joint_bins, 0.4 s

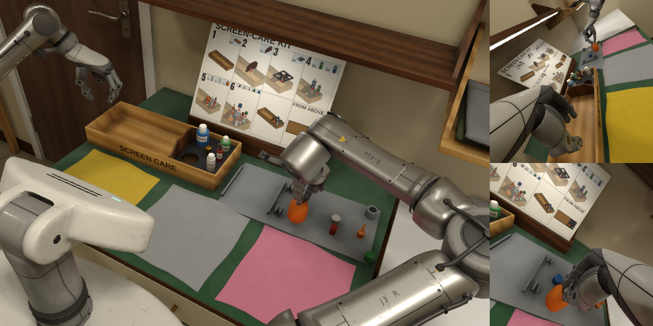R joints 102 71 -85 112 -105 75 -103, 594 -197 113, 0 0 -100, 98 -18 0, 3, tips 17 39 135, 27 58 136, 7 60 134, -11 45 64. L joints 58 76 -21 92 110 -90 -25, 621 411 190, -1 0 -100, -50 86 0, 35, tips 14 -25 134, 25 -76 135, 7 -76 135, -11 -43 71. Torso joints 499. Base. Camera -114 -281 800, 72 24 -65, 39 -92 9

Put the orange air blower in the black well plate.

139 108 134 121 135 142 138 0 128 128 128 128 128 128 128 128 128 128 129 127 128 128 128 128 128 128 128 86 128 128 128 128 128 128 128 128 128 128 128 128 128 128 128 128
